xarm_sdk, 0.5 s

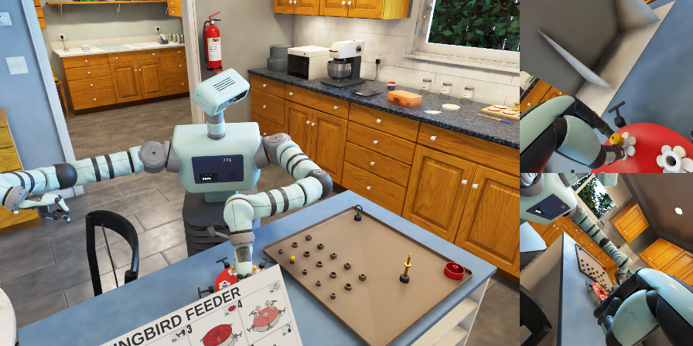R 481 -411 200, 0 43 -90, -1 90 43, 0, tips 18 37 67, 15 40 105, 5 37 63. L 647 59 66, 0 -3 -100, -99 -17 0, 6, tips 13 -26 105, 13 -51 106, 5 -38 53. Base. Camera 1341 47 752, -89 8 -45, 9 100 -1
right.set_servo_cartesian([481.0, -411.2, 200.4, 154.8, -0.1, -179.6])
right.set_gripper_position(0)
right.move_thumb(17.6, 36.9, 67.5)
right.move_index(14.8, 40.2, 104.6)
right.move_middle(4.9, 36.6, 62.9)
left.set_servo_cartesian([647.4, 58.6, 66.0, 179.8, -2.0, -80.3])
left.set_gripper_position(64)
left.move_thumb(12.8, -25.9, 104.9)
left.move_index(13.0, -51.3, 106.3)
left.move_middle(5.3, -38.0, 52.8)
base.move(0.0, 0.0, 0.0)

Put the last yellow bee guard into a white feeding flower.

right.set_servo_cartesian([480.6, -411.2, 200.6, 154.8, 0.0, -179.6])
right.move_thumb(18.2, 37.2, 67.2)
right.move_index(14.8, 40.0, 104.5)
right.move_middle(4.9, 36.6, 62.8)
left.set_servo_cartesian([623.0, 84.6, 100.0, 180.1, -1.6, -94.7])
left.set_gripper_position(151)
left.move_thumb(13.0, -20.3, 104.0)
left.move_index(12.9, -58.1, 105.2)
left.move_middle(5.4, -36.4, 59.4)
base.move(0.2, 0.0, 0.0)
